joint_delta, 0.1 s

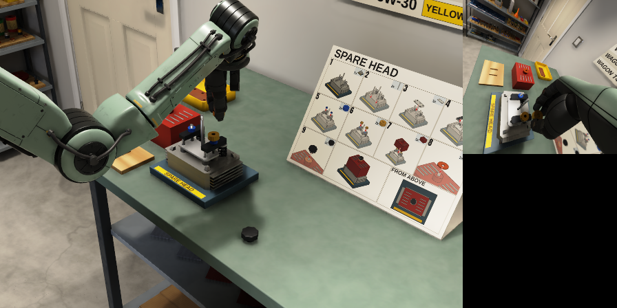R joints 17 35 85 31 -98 -49, 711 -73 205, 0 -1 -100, 73 68 -1, 17, tips 20 37 148, 31 73 149, 8 74 150, -14 52 68. Torso joints 752. Base. Camera -167 -759 785, 68 51 -53, 59 -80 0

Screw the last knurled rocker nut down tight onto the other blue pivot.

R458509488505500500485t500511497i499494498m500494498r500500500 B500500500
